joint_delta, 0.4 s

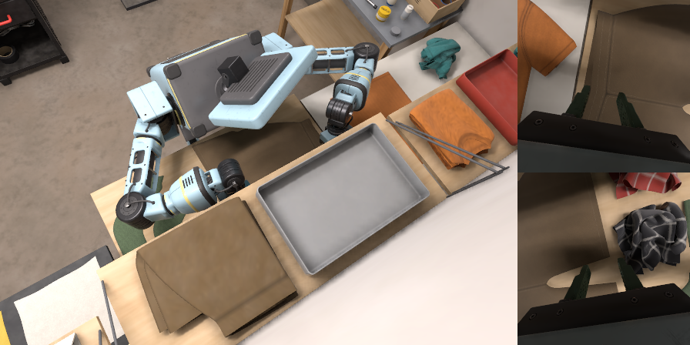R joints 134 38 -71 119 81 -103 78, 525 -150 846, 37 -1 -93, -1 -100 1, 50. L joints 151 63 -90 126 90 -89 63, 506 270 848, 37 -2 -93, -1 -100 1, 49. Torso joints 185. Base. Camera 739 -346 1988, -25 27 -93, 52 85 10

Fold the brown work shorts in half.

R500501501502500500501500 L501500500501500499501500 B511516504
